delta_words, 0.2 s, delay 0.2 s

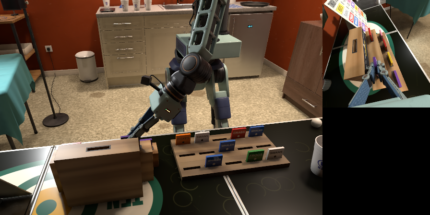R -96 435 572, -67 74 -11, -16 0 99, 8. Base. Camera 596, -1 50 87, 100 2 0

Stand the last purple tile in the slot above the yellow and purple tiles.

R down 7 close 8
